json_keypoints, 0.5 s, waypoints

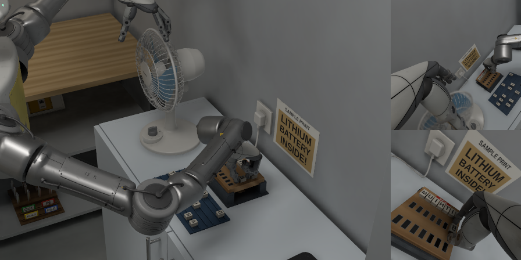R 723 -38 872, 0 0 -100, 95 30 0, 12, tips 15 30 134, 17 67 135, 7 49 68, -11 45 62. L 464 144 1248, 0 0 -100, -100 0 0, 104, tips 9 10 133, 25 -112 135, 6 -113 135, -11 -113 131. Base. Camera 355 -1420 1990, 13 82 -56, 99 -16 1
{"right": {"points": [722.9, -38.0, 991.7, 707.3, -42.8, 871.7, 738.1, -33.0, 871.7], "thumb": [15.1, 29.7, 134.0], "index": [17.0, 67.5, 134.6], "middle": [7.0, 48.8, 68.4], "ring": [-10.6, 45.3, 62.3]}, "left": {"points": [464.6, 144.0, 1367.9, 402.6, 144.0, 1248.0, 526.3, 144.0, 1247.8], "thumb": [8.8, 9.9, 133.1], "index": [24.9, -112.5, 134.8], "middle": [6.5, -112.6, 135.3], "ring": [-11.4, -113.3, 131.3]}, "base": [0.0, 0.0, 0.000]}

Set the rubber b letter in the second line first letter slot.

{"right": {"points": [720.4, -38.7, 1002.7, 700.7, -44.9, 882.8, 739.3, -32.6, 882.7], "thumb": [14.5, 26.8, 134.0], "index": [14.9, 78.7, 135.4], "middle": [7.1, 47.1, 79.4], "ring": [-10.6, 43.9, 70.2]}, "left": {"points": [465.3, 143.9, 1367.7, 403.2, 144.0, 1247.9, 526.9, 144.0, 1247.6]}, "base": [0.1, 0.0, 0.000]}
